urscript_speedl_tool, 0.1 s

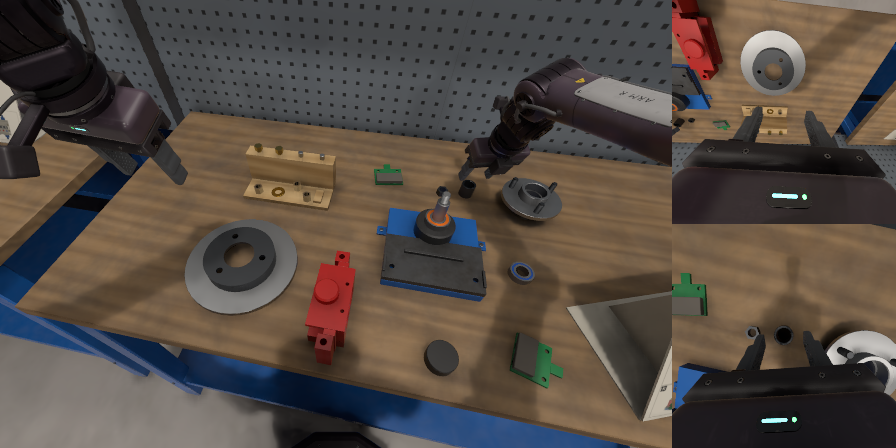R 336 506 571, -3 94 34, 100 0 10, 54. L -235 266 309, 0 96 29, -98 -6 20, 61. Base. Head 0 50. Camera 580, 0 77 63, 100 0 0

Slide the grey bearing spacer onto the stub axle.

speedl(in_tool([0.000, 0.000, 0.000, 0.00, 0.00, 0.00]), a=5) # right
rq_move(129) # right
speedl(in_tool([0.000, 0.000, 0.000, 0.00, 0.00, 0.00]), a=5) # left
rq_move(114) # left
set_base([0.000, 0.000, 0.00])
set_head([0.00, 0.00])
